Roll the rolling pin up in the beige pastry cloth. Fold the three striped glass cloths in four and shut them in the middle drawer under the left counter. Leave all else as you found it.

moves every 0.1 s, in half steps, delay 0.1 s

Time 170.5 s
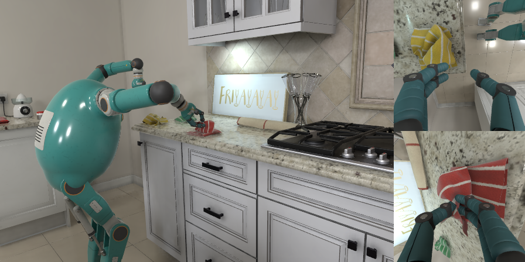C512 R500572659558569544447572455000t500489645i512500646m488499646e462523559 L407549747500600500415500447041t500530645i512472647m488471646e341500784

R495510496e494498494
R498506496501500497500t500526485e497498499
R499502498
hold
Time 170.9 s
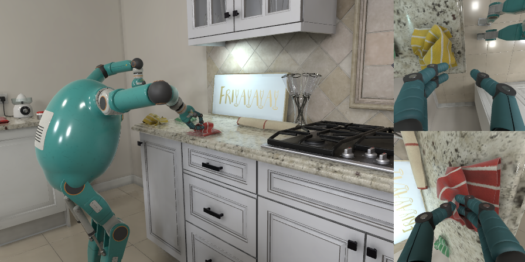C512 R499574658559567545449574457000t500489645i512500646m488499646e460523558 L407549747500600500415500447041t500530645i512472647m488471646e341500784

hold
hold
hold
hold
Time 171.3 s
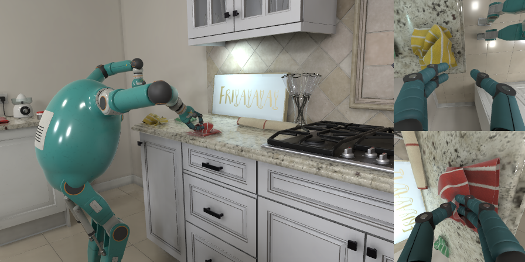C512 R499575658559567545449574457000t500489645i512500646m488499646e460523558 L407549747500600500415500447041t500530645i512472647m488471646e341500784

hold
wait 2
R500498500e500504500
R499496498t500521488i500487491m500488492e499512498
R498496496t500507496i500502498m500503498e498518496
